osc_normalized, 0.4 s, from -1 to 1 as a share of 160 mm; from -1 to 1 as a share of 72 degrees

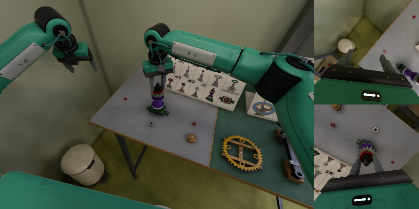R 600 113 165, 0 -1 -100, -48 88 -1, 38. L 583 436 223, 32 12 -94, 35 -94 0, 86. Base. Camera 134 19 559, 67 14 -73, 20 -98 0

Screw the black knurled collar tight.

[-0.003, 0.000, 0.000, -0.007, -0.001, -0.470, 1.00, 0.000, 0.000, 0.000, 0.000, 0.000, 0.000, -0.57, 0.000, 0.000, 0.000]
